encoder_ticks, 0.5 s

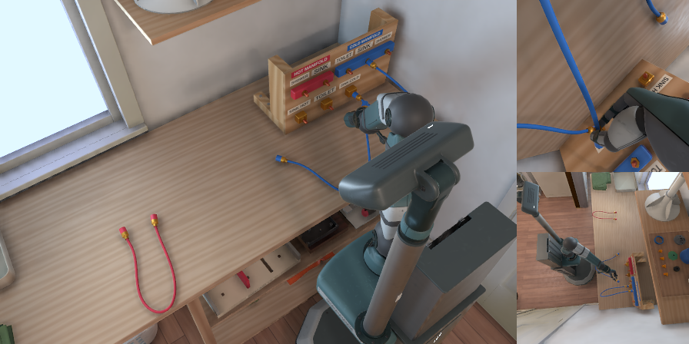R joints 32 15 129 -16 -108, 502 -316 126, 33 -88 -35, 68 48 -56, 0, tips 16 37 124, 16 59 125, 6 45 63. Torso joints 537. Base. Camera -252 579 1273, 53 -31 -79, -57 -82 -5
2409,2214,3520,1864,825,0,16,37,124,16,59,125,6,45,63,537,0,0,2048

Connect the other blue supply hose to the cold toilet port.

2421,2191,3419,2034,582,1,17,59,115,20,36,115,6,45,63,537,0,0,2048
